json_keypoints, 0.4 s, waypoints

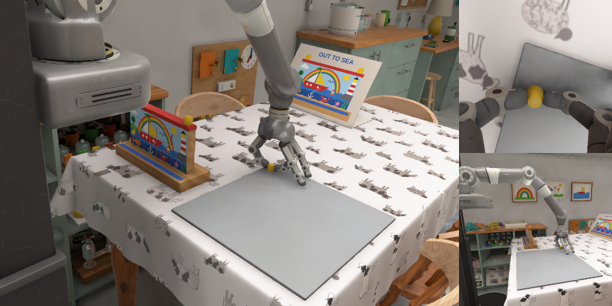R 700 17 18, 0 -1 -100, 25 -97 1, 17, tips 0 -22 157, 30 110 168, 0 18 159, -30 112 168. Base. Camera -275 -646 612, 68 59 -43, 68 -73 8
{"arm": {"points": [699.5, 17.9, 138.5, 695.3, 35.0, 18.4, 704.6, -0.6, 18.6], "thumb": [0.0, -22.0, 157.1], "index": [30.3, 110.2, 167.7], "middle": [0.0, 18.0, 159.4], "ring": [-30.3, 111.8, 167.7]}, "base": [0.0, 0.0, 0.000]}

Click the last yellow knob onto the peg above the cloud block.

{"arm": {"points": [699.0, 18.1, 148.9, 696.5, 28.3, 28.9, 702.1, 7.0, 29.0], "thumb": [0.0, -7.3, 149.6], "index": [30.3, 99.8, 174.4], "middle": [0.0, -7.0, 144.3], "ring": [-30.3, 101.2, 174.0]}, "base": [0.0, 0.1, 0.000]}
